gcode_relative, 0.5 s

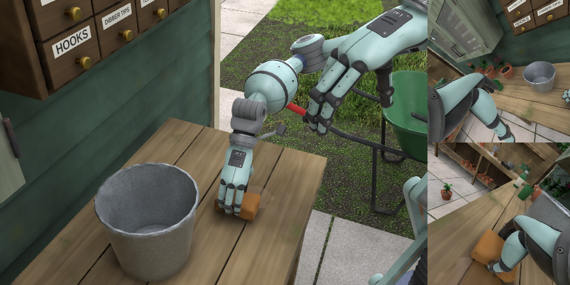R 570 -215 38, 0 0 -100, 65 76 0, 49, tips 16 13 125, 21 77 126, 4 77 125, -13 73 122. L 550 58 459, 0 0 -100, -100 0 0, 96, tips 15 12 123, 21 -106 124, 4 -106 125, -13 -107 122. Camera 884 421 750, -29 -74 -60, -93 36 0

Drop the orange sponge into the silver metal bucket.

T1 G91 G1 X27.1 Y5.9 Z102.9 A5.6 B-7.1 C-10.6 S34.4
T1 M100 (thumb) -0.7 -1.5 1.1
